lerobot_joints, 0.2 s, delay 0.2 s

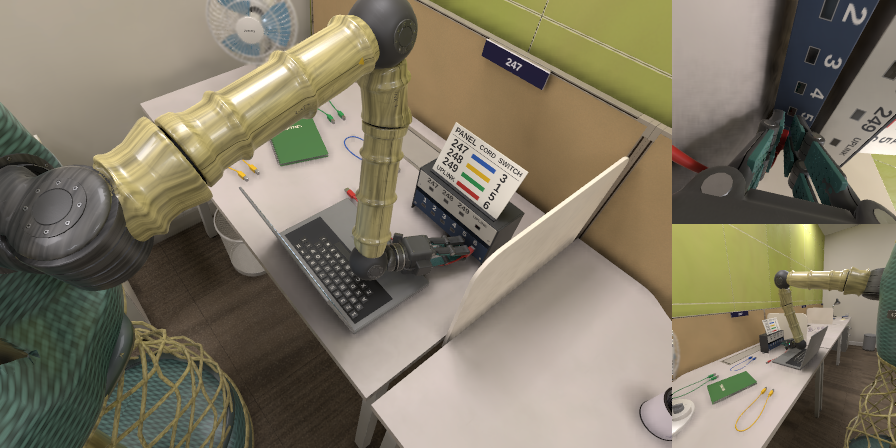R joints 105 32 -21 117 -159 -89 -74, 489 -742 46, 50 -85 -16, 10 -13 99, 12. Torso joints 668. Base. Camera -178 -601 895, 61 15 -78, 25 -97 1
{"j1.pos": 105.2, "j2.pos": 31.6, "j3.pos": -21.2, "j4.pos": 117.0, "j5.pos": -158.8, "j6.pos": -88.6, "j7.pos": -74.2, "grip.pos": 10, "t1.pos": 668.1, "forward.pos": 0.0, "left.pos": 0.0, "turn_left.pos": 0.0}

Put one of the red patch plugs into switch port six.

{"j1.pos": 104.1, "j2.pos": 28.6, "j3.pos": -22.7, "j4.pos": 115.8, "j5.pos": -156.6, "j6.pos": -85.6, "j7.pos": -71.5, "grip.pos": 4, "t1.pos": 667.3, "forward.pos": -0.1, "left.pos": 0.0, "turn_left.pos": 0.0}
